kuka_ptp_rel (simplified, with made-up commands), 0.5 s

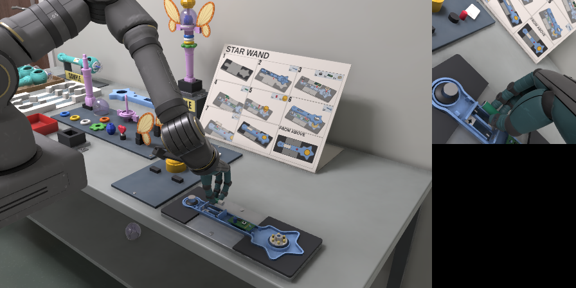R joints 7 59 -49 117 -65 -61 49, 370 -265 44, 0 0 -100, 100 -3 0, 5, tips 13 30 104, 20 47 106, 6 48 105. Torso joints 574. Base. Camera -223 -732 527, 71 56 -43, 62 -79 0

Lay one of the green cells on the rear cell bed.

PTP_REL {A1 0.24, A2 2.57, A3 0.80, A4 -0.99, A5 2.29, A6 -0.56, A7 -0.79}
GRIP(0.0)
